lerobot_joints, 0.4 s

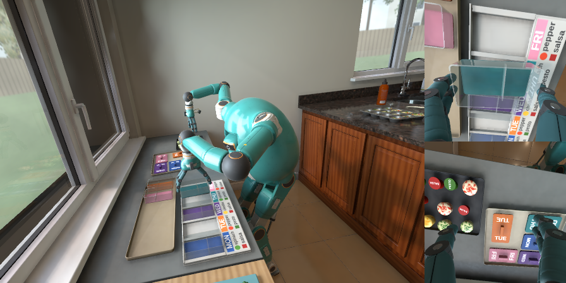R joints 102 143 -82 132 110 -83 -78, 248 -478 185, 0 0 -100, 0 100 0, 126, tips 0 -75 146, 12 74 147, -12 74 147. L joints 88 62 -56 122 -93 96 -109, 420 151 93, 0 -1 -100, -99 12 0, 126, tips 0 78 144, 12 -73 145, -12 -75 146. Torso joints 410. Base. Camera 582 982 604, -29 -89 -34, -93 34 -9
{"right_j1.pos": 102.4, "right_j2.pos": 142.5, "right_j3.pos": -81.6, "right_j4.pos": 131.7, "right_j5.pos": 110.1, "right_j6.pos": -83.0, "right_j7.pos": -78.2, "right_grip.pos": 100, "right_thumb_x.pos": 0.0, "right_thumb_y.pos": -74.9, "right_thumb_z.pos": 145.6, "right_index_x.pos": 11.5, "right_index_y.pos": 73.7, "right_index_z.pos": 146.7, "right_middle_x.pos": -11.5, "right_middle_y.pos": 73.7, "right_middle_z.pos": 146.7, "left_j1.pos": 87.6, "left_j2.pos": 62.2, "left_j3.pos": -56.2, "left_j4.pos": 122.0, "left_j5.pos": -93.4, "left_j6.pos": 96.1, "left_j7.pos": -109.1, "left_grip.pos": 100, "left_thumb_x.pos": 0.0, "left_thumb_y.pos": 77.5, "left_thumb_z.pos": 144.1, "left_index_x.pos": 11.5, "left_index_y.pos": -73.2, "left_index_z.pos": 144.5, "left_middle_x.pos": -11.5, "left_middle_y.pos": -74.8, "left_middle_z.pos": 145.8, "t1.pos": 410.4, "forward.pos": 0.0, "left.pos": 0.0, "turn_left.pos": 0.0}

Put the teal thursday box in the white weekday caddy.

{"right_j1.pos": 102.4, "right_j2.pos": 142.5, "right_j3.pos": -81.6, "right_j4.pos": 131.7, "right_j5.pos": 110.1, "right_j6.pos": -83.0, "right_j7.pos": -78.1, "right_grip.pos": 100, "right_thumb_x.pos": 0.0, "right_thumb_y.pos": -74.9, "right_thumb_z.pos": 145.6, "right_index_x.pos": 11.5, "right_index_y.pos": 73.6, "right_index_z.pos": 146.8, "right_middle_x.pos": -11.5, "right_middle_y.pos": 73.6, "right_middle_z.pos": 146.8, "left_j1.pos": 86.9, "left_j2.pos": 62.2, "left_j3.pos": -56.6, "left_j4.pos": 122.6, "left_j5.pos": -94.1, "left_j6.pos": 95.5, "left_j7.pos": -111.5, "left_grip.pos": 95, "left_thumb_x.pos": 0.0, "left_thumb_y.pos": 66.7, "left_thumb_z.pos": 148.8, "left_index_x.pos": 11.5, "left_index_y.pos": -60.0, "left_index_z.pos": 148.5, "left_middle_x.pos": -11.5, "left_middle_y.pos": -69.5, "left_middle_z.pos": 147.9, "t1.pos": 410.4, "forward.pos": 0.0, "left.pos": 0.0, "turn_left.pos": 0.0}
